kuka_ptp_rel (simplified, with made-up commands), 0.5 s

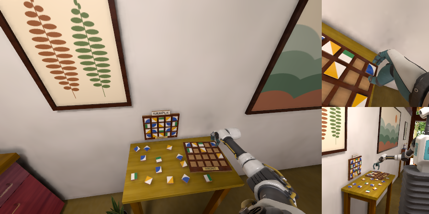R joints 8 54 64 49 -46 7, 416 -674 58, 0 0 -100, 90 -44 0, 45, tips 16 17 125, 24 77 125, 6 78 125, -10 40 61, -22 40 55. Torso joints 454. Base. Camera 72 -46 730, 77 -37 -52, -43 -90 0

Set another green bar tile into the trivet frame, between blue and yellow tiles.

PTP_REL {A1 -22.04, A2 5.12, A3 24.44, A4 -21.80, A5 -7.62, A6 51.89}
GRIP(45.7)
SET_ring({ring_x 0.1, ring_y -0.2, ring_z 2.7})
SET_little({little_x -0.3, little_y 0.1, little_z 1.0})
